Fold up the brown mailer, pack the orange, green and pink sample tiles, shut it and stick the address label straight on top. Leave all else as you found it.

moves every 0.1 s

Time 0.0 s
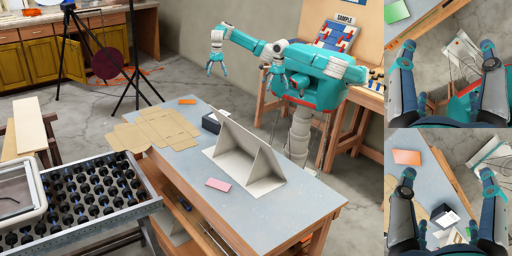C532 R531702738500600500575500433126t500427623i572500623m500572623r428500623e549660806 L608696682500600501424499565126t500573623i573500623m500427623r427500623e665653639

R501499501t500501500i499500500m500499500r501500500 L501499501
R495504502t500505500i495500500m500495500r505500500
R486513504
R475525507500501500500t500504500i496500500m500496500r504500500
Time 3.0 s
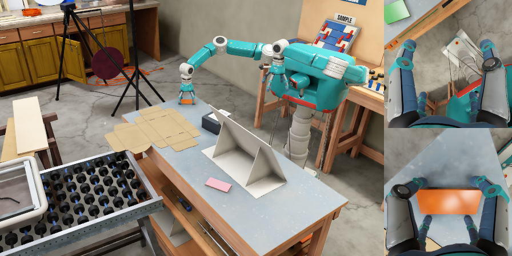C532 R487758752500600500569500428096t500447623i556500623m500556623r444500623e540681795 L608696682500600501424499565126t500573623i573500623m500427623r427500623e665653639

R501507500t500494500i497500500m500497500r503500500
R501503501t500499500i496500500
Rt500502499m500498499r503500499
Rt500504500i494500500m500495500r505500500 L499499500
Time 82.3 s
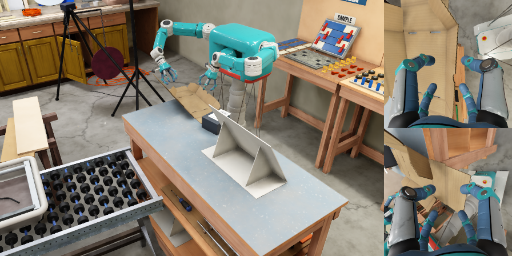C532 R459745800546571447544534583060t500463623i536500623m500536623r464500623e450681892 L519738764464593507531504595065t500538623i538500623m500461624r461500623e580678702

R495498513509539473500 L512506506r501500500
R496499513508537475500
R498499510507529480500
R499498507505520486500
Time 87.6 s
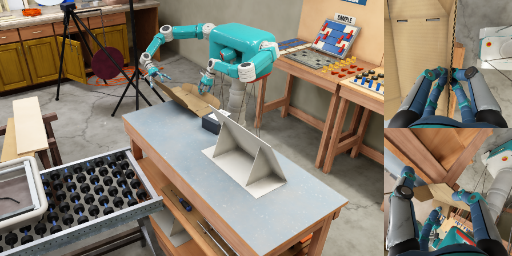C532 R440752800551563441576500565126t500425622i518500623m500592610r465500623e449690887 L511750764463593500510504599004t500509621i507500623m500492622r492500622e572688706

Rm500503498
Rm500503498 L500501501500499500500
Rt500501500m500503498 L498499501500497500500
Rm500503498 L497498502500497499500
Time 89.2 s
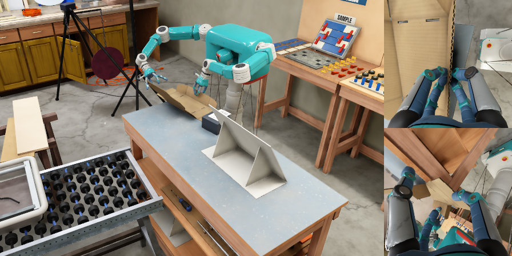C532 R432752793551563441576500565126t500426622i518500623m500598607r465500623e441690880 L501750757463593498505504600004t500509622i507500623m500492622r492500622e562688700

B541500500
B530500500
B515500500
hold
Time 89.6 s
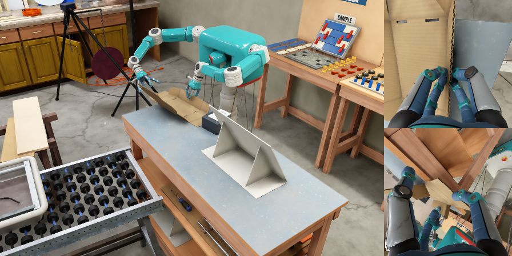C532 R422752784551563442575500566126t500426622i518500623m500598607r465500623e431690872 L491750748464593498505504600004t500509622i507500623m500492622r492500622e553688692

hold
Lm501517490
hold
hold
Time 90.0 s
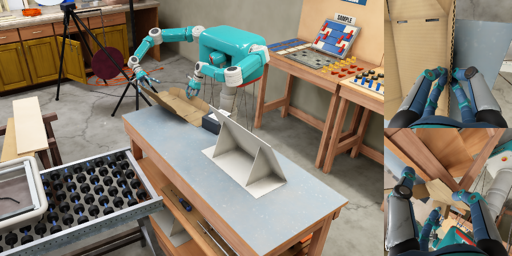C532 R422752784551563442575500566126t500426622i518500623m500598607r465500623e431690871 L491750748463593498505504600004t500509622i507500623m500492623r492500622e552688692

hold
hold
hold
L502496499503500502500
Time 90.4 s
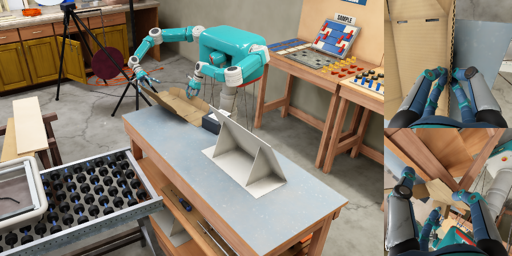C532 R422752784551563442575500566126t500426622i518500623m500598607r465500623e431690871 L492750749463593498505504600004t500509622i507500623m500492623r492500622e552688692

L504492497505500505500
L507488493509500508500
L508486492512500509500t500490495i478500485m501518489r519500487
L508485491512500510500t500488493i476500483m501520487r522500485
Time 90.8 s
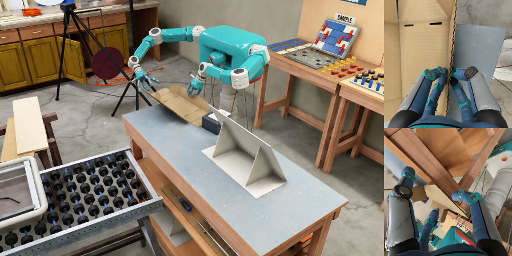C532 R422752784551563442575500566126t500426622i518500623m500598607r465500623e431690871 L493745747454588510506492600004t500510622i507500623m500492623r492500622e562690685

L509485490512499510500t500486491i474500480m501522485r524500483
L509486489513499510500t500485490i474500479m501523483r525500481
L509487489512500510500
L508489491510500508500r524500482
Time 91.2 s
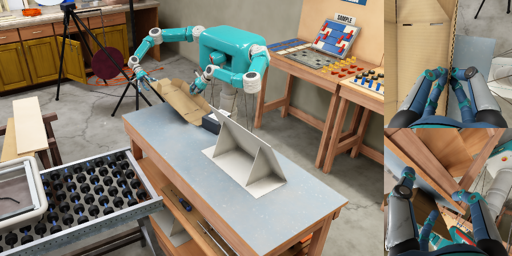C532 R422752784551563442575500566126t500426622i518500623m500598607r465500623e431690871 L496739744441577525509475597004t500509622i506500623m500492623r493500622e578692679

L507492492507499506500
L504497494504499503500
L503500495
L502501496
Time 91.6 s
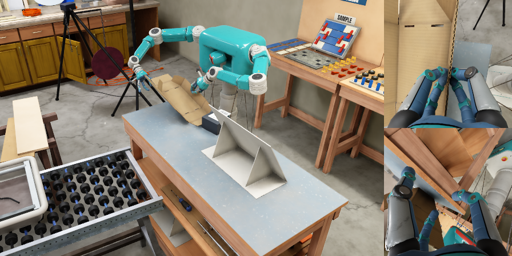C532 R422752784551563442575500566126t500426622i518500623m500598607r465500623e431690871 L497736743436571530510469595004t500509622i506500623m500492622r493500622e584693678

hold
R503498498
R514499491500501500500
R525499483500502500500
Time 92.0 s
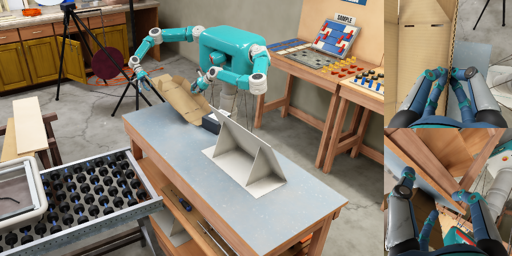C532 R424752783551563441576500565126t500426622i518500623m500598607r465500623e431690871 L497736743436571530510469595004t500509622i506500623m500492622r493500622e584693678

R531499480500503500500
R530499480 L502503497499499498500
R522499484500501500500 L499509501494499494500
R513498488 L495516504488499490500
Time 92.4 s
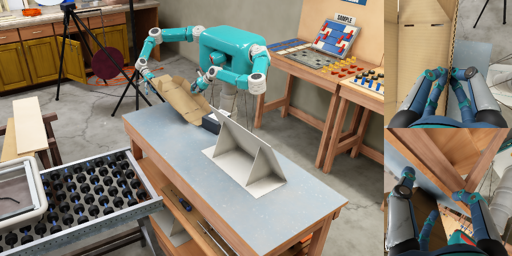C532 R436752775549563440577500563126t500426622i518500623m500598607r465500623e431690869 L497738744438574527509472596004t500509622i506500623m500492622r493500622e581693679

R508498491 L493519506486499487500
R507497491501500501500r499500500 L493519507485499487500e456492516
R508497491502500502500 L494518508485500487500
R508497492502500502500r498500499 L493517509486500488500
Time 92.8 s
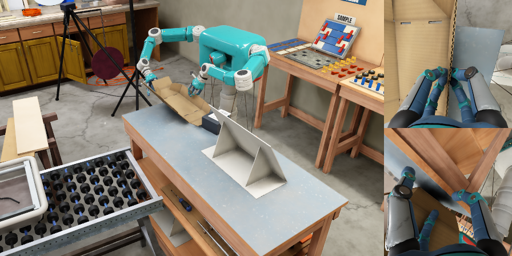C532 R439752771548564441578500563126t500426622i518500623m500598607r466500623e430689866 L494746746453588509505492600003t500509621i506500622m500492622r492500622e563690685

R507497493502500502500r497500499 L494514508489500490500t500489493i477500483m500520487r521500485
R506497495502500502500r495500499 L496509507492500493500t500491494i479500485m500517489r519500487
Rr493500501 L499504504t500489493i477500482m500519487r521500485
Rr492500501 L500501502498500499500t500487492i475500480m500521485r524500482
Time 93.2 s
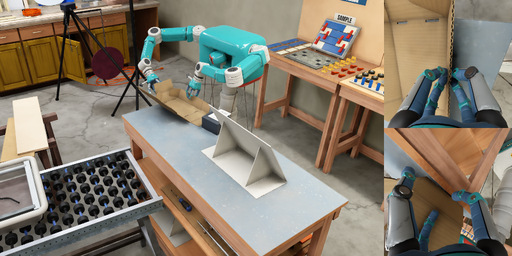C532 R441752769547567442578500563126t500426622i518500623m500598607r465500622e430687864 L492750748463593498505504600004t500509621i506500623m500493622r492500622e553689691

Rr495500501 L500500501t500486491i473500479m500522484r525500481
Rr497500501
R500499498500498499500r500500501
R497500490500489496500r503500501
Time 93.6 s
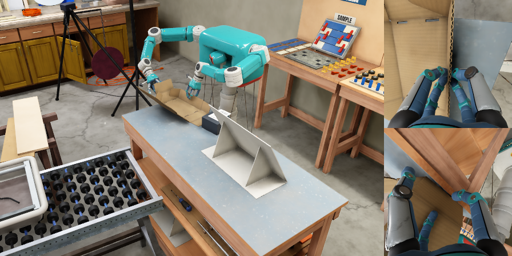C532 R441752768548566443577500564126t500426622i518500623m500598607r463500623e430687864 L492750748463593497504505600003t500509621i506500622m500493622r492500622e552689692

R495501482499480492500r505500501
R495501480498478491500r506500500 L500500500501501499500
R496500483498482492500
R497500485499484494500r499500499
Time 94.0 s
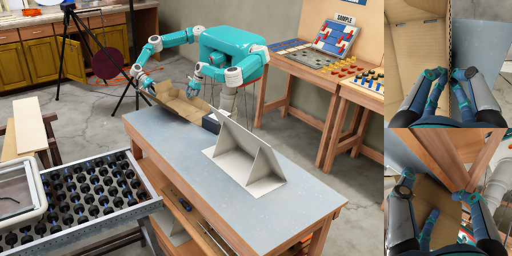C532 R439753761570558458556493583126t500426622i518500623m500598607r470500624e432697845 L492750748463593498504504600003t500509621i507500623m500493622r492500622e553689692

R498500486499485494500r494500499
R502499487499488497500r494500499 L500500500505501498500
R507499487499491501500r493500500 L498500498512502494500
R509500488499493503500r491500500 L497501497517503492500
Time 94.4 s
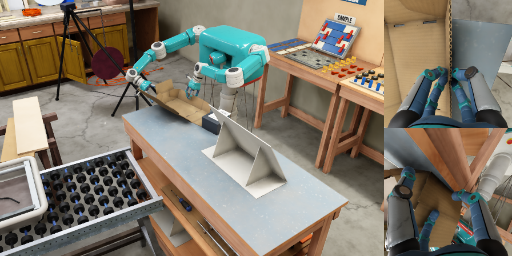C532 R439753756579554471539492592126t500426622i518500623m500598607r467500622e439701826 L491750748466594505505496600003t500509621i507500623m500493622r492500622e555690690

R510501488499494503500r490500501 L497501497518503492500
R510498493498498500500r492500501 L497502497518502492500
R512494500497502495500r497500501 L497503497518502492500
R512491507496505492500r501500501 L497503497518503492500
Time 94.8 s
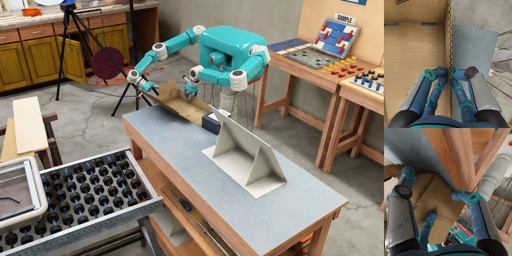C532 R444752753580552472536495593126t500425622i518500623m500598607r462500623e440702825 L490750747477593530505471595003t500509621i507500623m500493622r492500622e559693688

R514490507496506490500t500501501r505500502 L497503497519503492500
R514490507496505490500t500504502 L498503498514502495500i473501478m500521485r525501481
R514491507495505490500t500507503r504500501
R512492506496504492500t500507503r501500501
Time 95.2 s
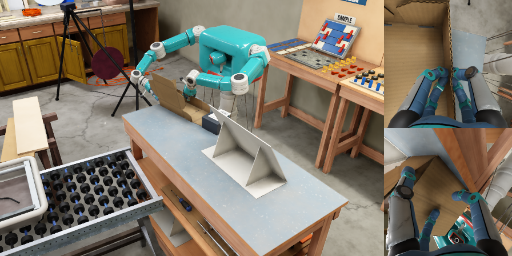C532 R449749756584538461544494590126t500426623i518500623m500598607r469500624e436704837 L489750746485587546504454589004t500510622i507500623m500493622r491500622e561698688

R510493505497503494500t500507503r496500500
R507495502498501496500r493500500 Li473501478m500521487r526501481
R505497501 Li473501479r526501481
R504497500499499500500 Li473501479r526501481
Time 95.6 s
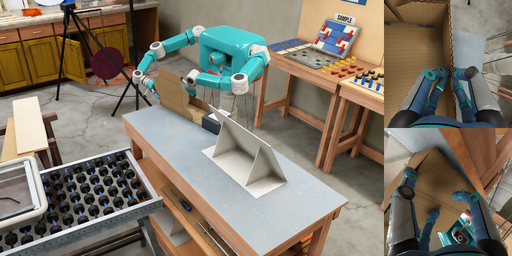C532 R451747757584532457547494588126t500426623i518500623m500598607r467500623e435706842 L489750746485587546504454589005t500510622i507500623m500493622r491500622e561698688

Li473501478r526501480
Li473501478r527502480
Rt500499499r499500500 Lt500484490i473502478r527502480
R506497496502501502500t500496498r498500500 Li473502478r527502480
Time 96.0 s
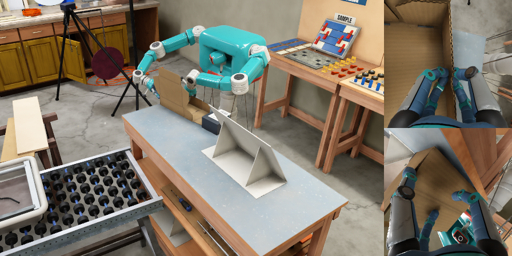C532 R451747757584532457548494588126t500426623i518500623m500598607r466500623e435706842 L489750746485587546505454589005t500511622i507500623m500493622r491500622e561698688

R510496492506505505500t500493496r497500500e495485504 Li473502478r527502480
R512496491508509509500t500493496r496500500 Li473502478m499520487r527502480
R513498492508511512500t500497499r494500501 Li473502478r527502480
R511503493506510514500t500505503r491500502 Li473502478m499520487r527502480
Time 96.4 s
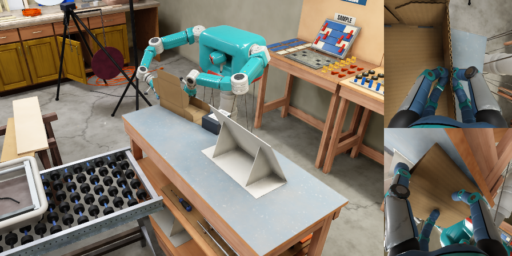C532 R454746754574546450559491580126t500417619i518500623m500598607r469500621e432698847 L489750745484587546504454589004t500510622i507500623m500493622r491500622e561697688

R509507494504507516500t500507504r490500503 Li473502478m499520487r527502480
R506510496505504516500t500511504r491500502 Li473502478m499520487r527502480
R505511498507501516500t500514505r495500502 Li473502478m499520487r527502480
R503511500508497516500t500516505r502500501 Li473502478m499520488r527502480
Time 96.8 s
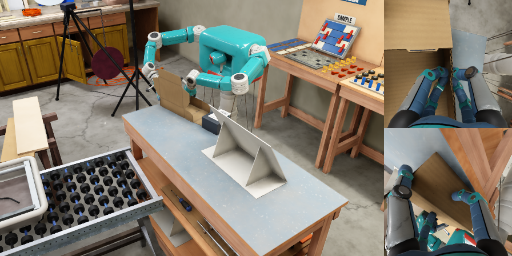C532 R456750752557564449566500575126t500424621i518500623m500598607r457500624e431689847 L489750746485587546504454589004t500510622i507500623m500493622r491500622e561698688

R501510501508495517500t500515505r509500501 Li473502478m499520488r527502480
R502509503518501511500t500511505 Li473502478m499520488r527502480
R504506506531511503500t500513506 Li473502478m499519488r527503480
R504502505535514499500t500515506 Li473503478m499520487r527503480
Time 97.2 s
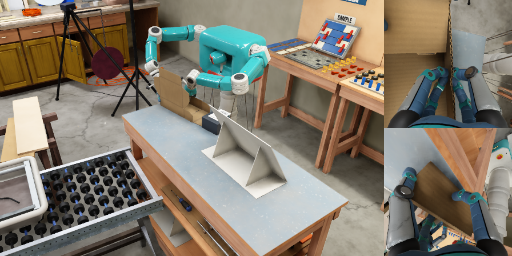C532 R455751753546582465570492571126t500427624i518500623m500598607r458500625e433677838 L490750746485587546504454589004t500510622i506500623m500493622r491500622e561698688

R502499504533511498500 Li473503478m499520487r527503480
R503497504528511500500 Li473503478m499520487r527503480
R505496504524513503500 Li474503479m499520487r526503480
R504498503517511504500 Li474503479m499520487r526503480
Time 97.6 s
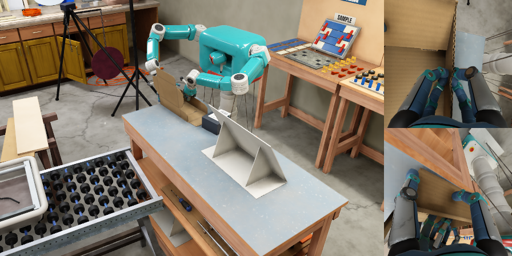C532 R456749755541591490582468548126t500430625i518500623m500598607r462500625e438669825 L489750746485587547506454588005t500511622i505500622m500492622r492500622e561698688

Rt500493496 Li475503479m499520487r526503480
Rt500486492 L499503499501499499500i475503479m499520487r526503480
R501501501t500481489 Li475503479m498520487r526503480
Rt500488492i505500500m500492506r505500498 Li475503479m498520487r526503480
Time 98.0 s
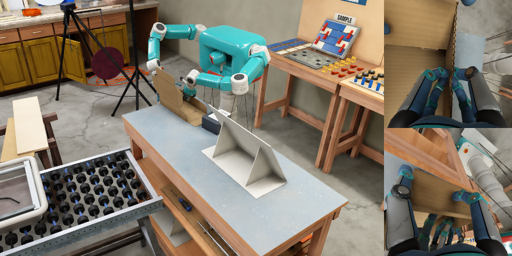C532 R457749755540592494584466542126t500419619i518500623m500598607r463500625e440667823 L489750746485587547506453588005t500511622i505500622m500492622r492500622e561698688

R501499500504508505500t500518504i512500500m500465516 Li475503479m498520487r526503480
R503497499508518511500t500525507m500464516 Li475503479m498520487r526503480
R505497498508523515500t500527506i508500500m500470510r503500499 Lt500483489i475503480m498520488r526503481
R506499497506524516500t500519501m500481503 Li475503480m498520488r526503481
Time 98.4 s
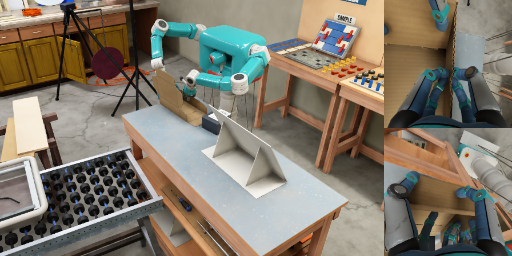C532 R458749755526596495595476520114t500437623i528500623m500565622r465500624e444659819 L489750746484587547506453588005t500511622i506500622m500492622r492500622e561698688

R504500497504518513500t500514500m500486501 Li475503480m498520488r526503481
R501501497502510509500t500512500m500487500r501500500 Li475503480m498520488r526503481
R499502498501504506500t500512500m500488500 Li475503480m498520488r526503481
R500502499501503505500t500511500m500488500 Li475503480m498520488r526503481
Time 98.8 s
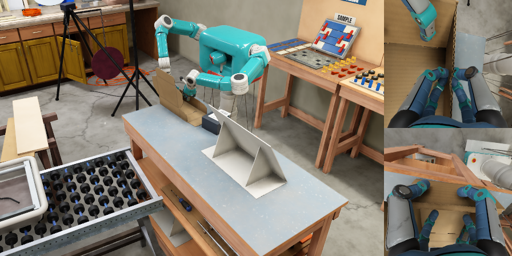C532 R458749753510599495599490502082t500454623i530500623m500549623r465500623e450652814 L489750746484587547506454588005t500511622i506500622m500492622r492500622e561698688

R500502498501503505500t500512500m500488500 Li475503480m498520488r526503481
R498502497502502505500t500512500m500488500 Lt499483489i475503480m498520488r526503481
R497503496503501505500t500507500m500488500 Lt499483489i475503480m498519488r526503481
R496504496504500505500t500498500m500488500 Lt499483489i475503480m498519488r526503481
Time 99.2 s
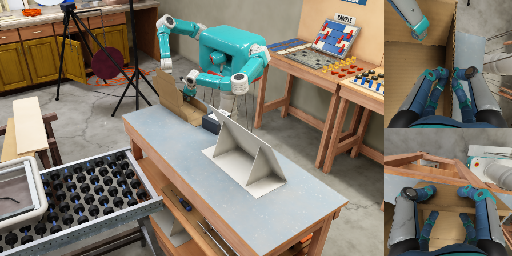C532 R457750752503600497600497499061t500465623i530500623m500540623r466500623e453651810 L489750746484587547506454588005t500511622i506500622m500492622r492500622e561698688

R495506495505500505500t500508497i487500496m500488497r514500496 Li475503480m498519488r526503480
R494508494506500506500t500520492i472500487m500474490r529500488 Li475503480m498519488r526503480
R495506496505499505500t500517494i478500490m500481493r523500491 Li475503480m497519488r526503480
Rt500514496i479500491m500482494r519500493 Lt499483488i475504480m497519488r526503480
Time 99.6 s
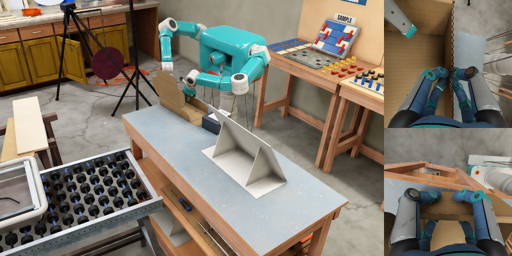C532 R454753751495600505600505499027t500479618i517500619m500520618r483500618e457654805 L489750746484587547505454588005t500510622i506500622m500492622r491500622e561698688

R501499499500500500500t500508499i483500494m500491498r512500496 Lt499483488i475504480m497518488r526504480
Rt500507499m500493498r511500497 Lt499483488i475504480m497518488r526504480
Rt500501501i491500498m500501501r503500500 Li475504480m497518488r526504480
R501498498i491500497 Li475504480m497518489r527504480
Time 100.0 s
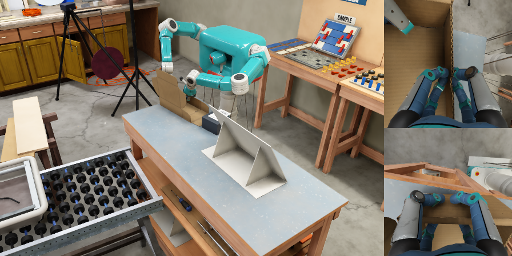C532 R454753751495600506600505499016t500484619i514500619m500513616r488500618e457655804 L489750746484587547504454588005t500510622i506500622m500492622r491500622e561698688

R500499497t500504499i484500492m501496498r508500497 Li475504480m497518489r527504480
R499500496t500505498i484500491r509500496 Lt499483489i475504481m497518489r527504480
R498501496t500509497i480500489m500490496r513500494 Lt499483489i475504481m497518489r527504480
R498501496m500492497 Lt499483488i475504481m497518489r527504480
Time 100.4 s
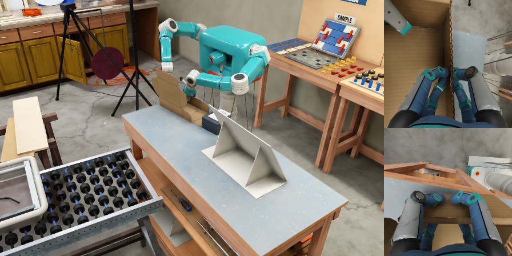C532 R454753750495600505600505499015t500485619i513500620m500513616r488500618e457655804 L489750745484587546504454589004t500510622i506500622m500493622r491500622e561698688

R498501497499500499500i479500489 Lt499483488i475504481m497518489r527504480
R498501498498500499500i480500489 Li475504481m497517490r527504480
R498501499497501498500t500506497m501492496 Lt499483489i475504481m497517490r527504480
R498501499496501497500m501492495 Lt499483489i475504481m497517490r527504480
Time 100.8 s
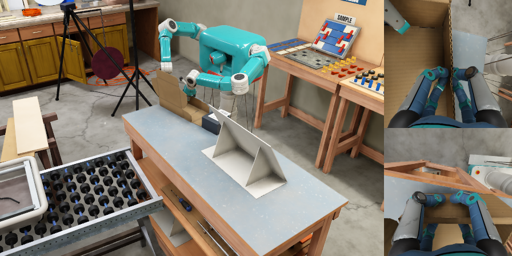C532 R454753749497600504600503500014t500486620i513500620m500513617r488500619e456656805 L489750745484587546504454589004t500510622i506500622m500493622r491500622e561698688

R498501499494501494500m501491495 Li475504481m497517490r527504480
R498501499492501492500m501491494 Lt499483488i475504481m497517489r527504479
R498501500491501492500m501491494 Lt499483488i475504481m497517489r527504479
R498501500490500492500i481501489m501490494r513501493 Lt499483488i475504481m497517489r527504479
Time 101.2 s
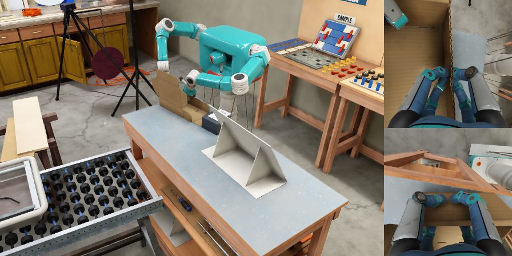C532 R453753750506600494600493500013t500487619i513500620m500513617r488500619e451657811 L489750745484587546504454589004t500510622i506500622m500493622r491500622e561698688

R498501500490500491500t500504498i481501489m502489493 Lt499483488i475504481m497517489r527504479
R498500499491501491500i481501489m502489493r514501492 Lt499483488i475504481m497517489r527504479
R498501499492501493500t501503499i480501489m502488492r514501492 Lt499483488i475504481m497517490r527504479
R499501499494501495500i480501489m502487491r514501491 Lt499483488i475504481m497517490r527504479
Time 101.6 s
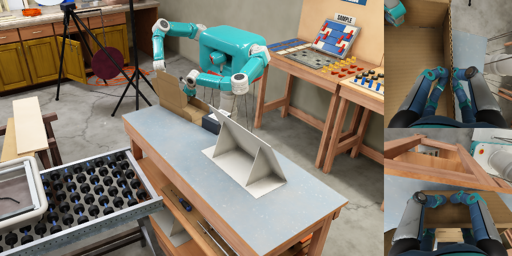C532 R453753750518597483598482501014t500487619i514500620m500514618r487500620e444660818 L489750745484587546504454589004t500510622i506500622m500493622r491500622e561698688

R500502498501501502500i480501490m502486491r514501492 Lt499483488i475504481m497517490r527504479
R501503497508501509500t501502499i480502489m502486490r514502491 Lt499483488i475504481m497517490r527504479
R502504497512501512500t501502499i480502489m502486490r515502490e527489469 Lt499482488i475504482m497516490r527504479
R501505497512501512500i480502490m502487491r514502492e528493469 Lt499482488i475504482m497516490r527504479
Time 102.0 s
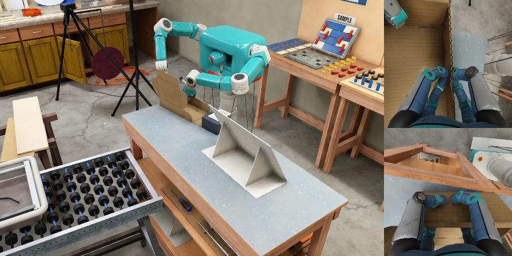C532 R453753749508599493600492500013t500487619i514500620m500513617r488500619e450657811 L489750745484587546504454589004t500510622i506500622m500493622r491500622e561698688

R501505498512501513500t501503499i481502489m502487492r513502493e526499472 Lt499482488i476505482m496516490r527504479
R501506498511501512500t501503499i480502489m503488492r512502494e524504475 Lt499482488i476505482m496516490r527504479
R500506499508501508500t501504499i480502489m503488493r512502494 Lt499482488i476505482m496516490r527504479
Rt500508495i480500488m500494498r514500492 Lt499482488i476505482m496516490r527504479
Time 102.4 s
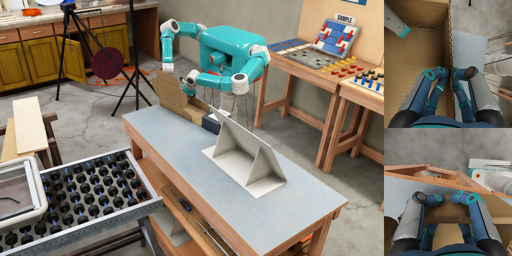C532 R454753749491599508600509500013t500485620i514500621m500512616r489500619e460656801 L489750745483587546504454589004t500510622i506500622m500493622r491500622e561698688

Rt500509495i479500487 Lt499482488i476505482m496516490r527504479
Lt499482488i476505482m496516491r527504479
R499506500499500499500 Lt499486491i481502487m497512493r522502485
R498506501495500495500 L502502503498501502500t500495497i493501496m499504498r508501496
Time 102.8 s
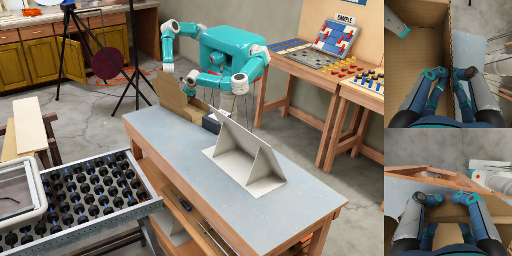C532 R454753749491599508600509500013t500486620i514500621m500512616r489500619e460655801 L489750745484587546504454589004t500510622i506500622m500493622r491500622e561698688

R498506501491501490500 L503501504496500505500t500501500i501500500m500499500r499500500
R498507501489501488500 L503500504495499507500t500502500i502500500m500498500r498500500
R498508501490500489500 L502499502494498507500t500503500i503500500m500497500r497500500
R499508501493500493500 L502497502494498507500t500503500i503500500m500497500r497500500
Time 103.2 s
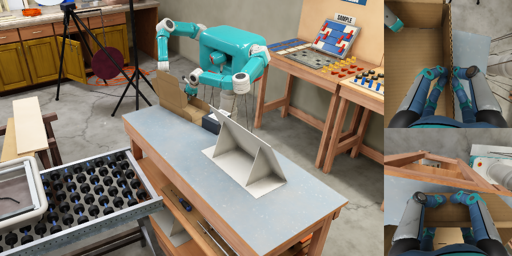C532 R453754749506600494600494500012t500487619i514500621m500513617r488500619e451657810 L490750746475589538506462592009t500513622i509500623m500490623r489500623e563696686

L502496502494498507500t500503500i503500500m500497500r497500500
L501491501t500501500r498500500
L500485500t500499500
R501507500500501499500 L498477501500500500500i500500499m500500499
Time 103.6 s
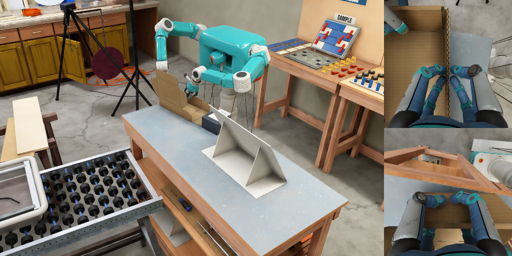C532 R453754749508599491600492500012t500488618i513500621m500513617r488500619e450657811 L490746747469589533506468594015t500515622i512500623m500487623r486500623e563693685

L497474502
L498482501i502500500m500499500r499500500
Lt500501500i503500500m500497500
Lt500502501i504500501m500497501r498500501
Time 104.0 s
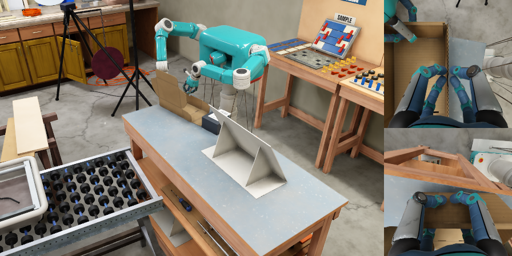C532 R453754749508599491600492500012t500488618i513500621m500513617r488500619e450657811 L489739747468589533506468594014t500514622i513500622m500486622r486500623e563689685

hold
hold
Lr499500500
L499500500
L498500499
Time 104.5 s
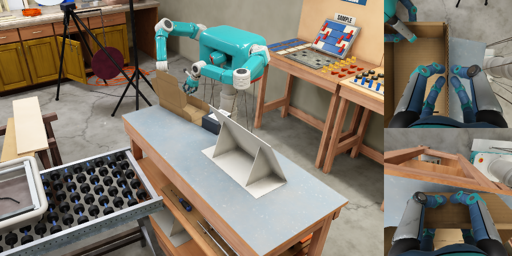C532 R453754749508599491600492500012t500488618i513500621m500513617r488500619e450657811 L489739747468589533506468594018t500515623i516500623m500484623r484500623e563689685

hold
hold
hold
L483496507499501510500t500495500i496500500m500505500r505500500
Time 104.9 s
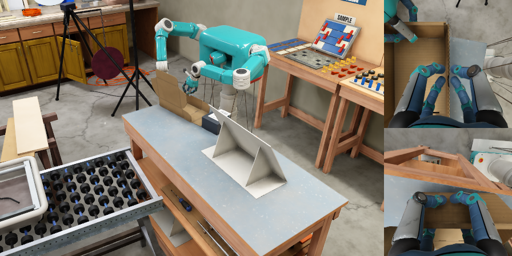C532 R453754749508599491600492500012t500488618i513500621m500513617r488500619e450657811 L489739747468589533506468594018t500515623i516500623m500484623r484500623e562689685

L467494515498501520500
L461496520499501519500t500495500i495500500m500505500r505500500
L462498520499501514500t500495500i495500500m500506500r506500500
L469500517t500495500i495500500m500505500r505500500
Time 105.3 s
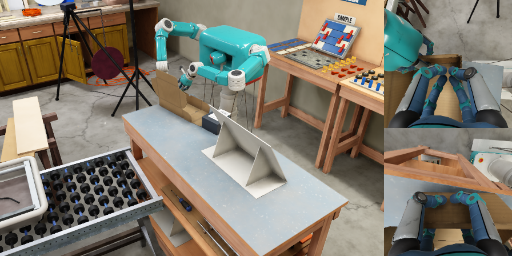C532 R453754749508599491600492500012t500488618i513500621m500513617r488500619e450657811 L473738754448579531516473595007t500510623i511500623m500489623r489500623e555694690

L479501514500500503500t500495500i495500500m500506500r506500500
L489501508t500495500i495500500m500506500r506500500
Li494500499r506500499
Lt500496498i495500498m500506497r506500497
